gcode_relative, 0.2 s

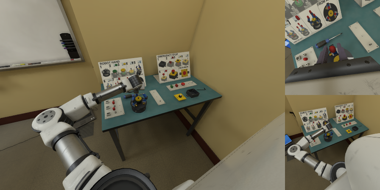R 787 -250 1019, 64 -29 -71, -41 -91 0, 30. Base. Head -26 41. Camera 246 -37 1455, 68 -33 -65, -44 -90 0

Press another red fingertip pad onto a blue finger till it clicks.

G91 G1 X-1.1 Y0.5 Z6.4
